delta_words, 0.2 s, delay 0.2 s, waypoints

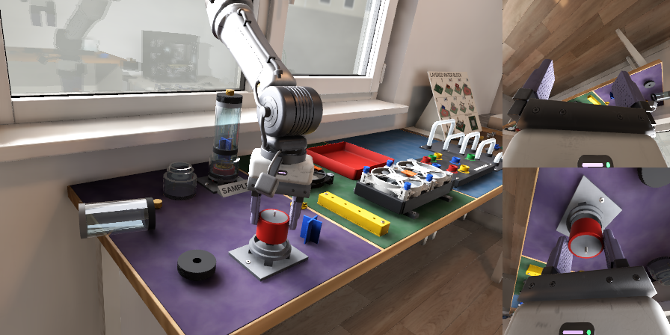R 67 281 527, 0 100 0, -100 0 9, 51. L 364 77 195, 0 100 0, -100 0 10, 94. Base. Camera 360, 4 36 93, 99 -10 0

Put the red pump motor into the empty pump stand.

R right 1 down 5 near 1 tipaway 0 close 10 L right 0 B500500499
